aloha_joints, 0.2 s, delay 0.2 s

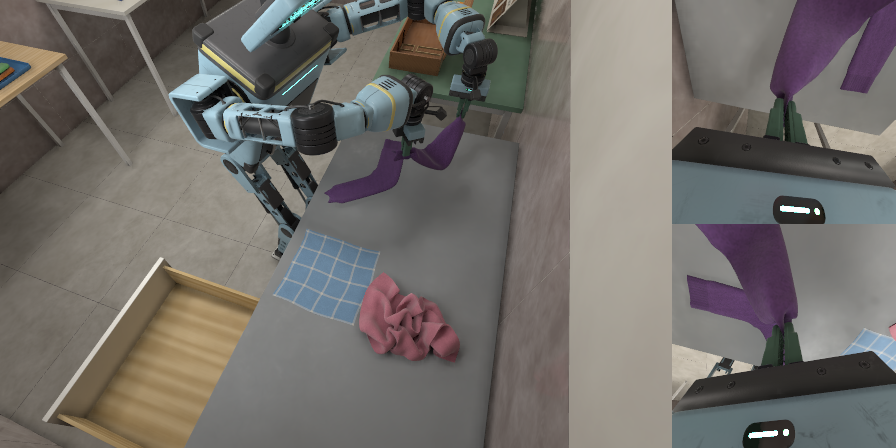R joints 128 0 -102 77 107 -82 26, 493 60 1004, 0 0 -100, 75 -67 0, 4. L joints 133 44 -114 83 105 -83 -41, 568 314 1002, -1 1 -100, -97 -25 1, 4. Torso joints 435. Base. Camera 793 -721 1792, -34 46 -82, 83 55 -4
[2.324, 0.769, -1.991, 1.447, 1.839, -1.446, -0.709, 0.04, 2.238, 0.006, -1.788, 1.346, 1.867, -1.427, 0.450, 0.04, 0.435, 0.000, 0.000, 0.000]

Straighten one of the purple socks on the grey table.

[2.319, 0.759, -1.989, 1.436, 1.841, -1.444, -0.709, 0.04, 2.234, 0.011, -1.790, 1.343, 1.865, -1.425, 0.441, 0.03, 0.435, -0.056, 0.041, 0.093]
